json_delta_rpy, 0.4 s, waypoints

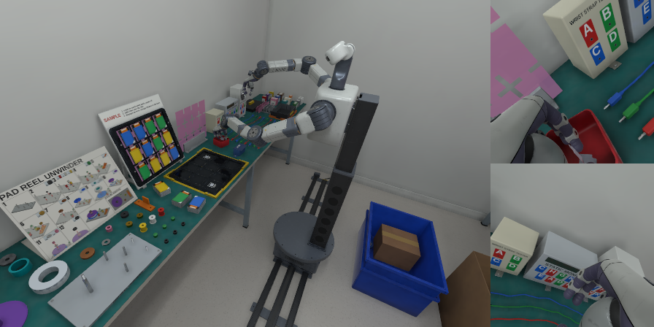R 671 -264 325, 0 0 -100, 95 -30 0, 32, tips 15 24 124, 23 70 125, 6 70 126, -10 40 66, -21 39 60. L 730 4 53, -3 -14 -99, -97 24 0, 25, tips 25 -17 124, 20 -47 120, 4 -67 125, -9 -40 63, -19 -39 57. Base. Camera -68 1299 854, 35 -76 -55, -89 -45 6

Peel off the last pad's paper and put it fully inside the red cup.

{"right": {"position": {"x": -0.2, "y": 0.0, "z": 0.8}, "grip": 0.32, "thumb": {"thumb_x": 0.1, "thumb_y": -0.1, "thumb_z": 0.0}, "index": {"index_x": -0.1, "index_y": -0.2, "index_z": 0.0}, "middle": {"middle_x": 0.0, "middle_y": -1.0, "middle_z": -0.9}, "ring": {"ring_x": -0.1, "ring_y": 0.1, "ring_z": 0.4}, "little": {"little_x": 0.0, "little_y": -0.1, "little_z": -0.7}}, "left": {"position": {"x": 0.2, "y": -0.7, "z": 0.9}, "grip": 0.25, "thumb": {"thumb_x": 0.1, "thumb_y": 0.1, "thumb_z": 0.0}, "index": {"index_x": 0.4, "index_y": 4.8, "index_z": -3.9}, "middle": {"middle_x": 0.0, "middle_y": -0.2, "middle_z": 0.1}, "ring": {"ring_x": -0.3, "ring_y": 0.0, "ring_z": -0.4}, "little": {"little_x": 0.6, "little_y": -0.1, "little_z": 0.0}}, "base": {"forward": 0.0, "left": 0.1, "turn_left": 0.0}}
